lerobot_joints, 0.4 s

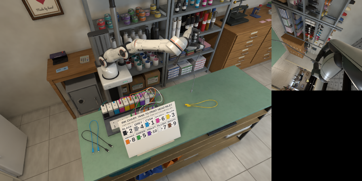R joints -27 49 23 37 117 168, 576 559 1435, 18 94 -31, -98 18 -1, 0, tips 26 52 154, 26 79 156, 9 64 89, -14 61 79, -31 59 72. Torso joints 584. Base. Camera 1254 -114 1960, -66 20 -73, 36 93 -7
{"j1.pos": -26.7, "j2.pos": 49.2, "j3.pos": 22.6, "j4.pos": 36.9, "j5.pos": 117.5, "j6.pos": 168.2, "grip.pos": 0, "thumb_x.pos": 26.3, "thumb_y.pos": 52.3, "thumb_z.pos": 154.2, "index_x.pos": 26.1, "index_y.pos": 78.7, "index_z.pos": 156.1, "middle_x.pos": 9.2, "middle_y.pos": 64.2, "middle_z.pos": 89.1, "ring_x.pos": -14.1, "ring_y.pos": 61.5, "ring_z.pos": 79.2, "little_x.pos": -31.2, "little_y.pos": 59.3, "little_z.pos": 72.5, "t1.pos": 584.4, "forward.pos": 0.0, "left.pos": 0.0, "turn_left.pos": 0.0}

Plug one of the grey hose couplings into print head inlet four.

{"j1.pos": -26.7, "j2.pos": 49.3, "j3.pos": 22.4, "j4.pos": 36.9, "j5.pos": 117.4, "j6.pos": 168.3, "grip.pos": 0, "thumb_x.pos": 30.0, "thumb_y.pos": 74.5, "thumb_z.pos": 142.2, "index_x.pos": 30.1, "index_y.pos": 57.1, "index_z.pos": 142.4, "middle_x.pos": 9.2, "middle_y.pos": 64.2, "middle_z.pos": 89.1, "ring_x.pos": -14.3, "ring_y.pos": 61.9, "ring_z.pos": 78.7, "little_x.pos": -30.2, "little_y.pos": 58.3, "little_z.pos": 73.2, "t1.pos": 584.4, "forward.pos": -0.8, "left.pos": -71.7, "turn_left.pos": -0.1}
